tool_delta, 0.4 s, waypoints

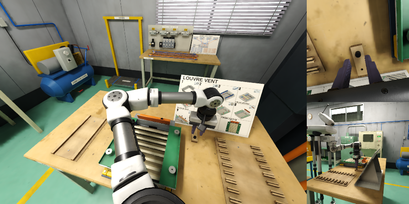R 227 481 345, 0 100 0, -97 0 26, 30. Base. Head 0 39. Camera 550, 0 63 78, 100 0 0

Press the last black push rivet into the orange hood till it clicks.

R500500539500500500500
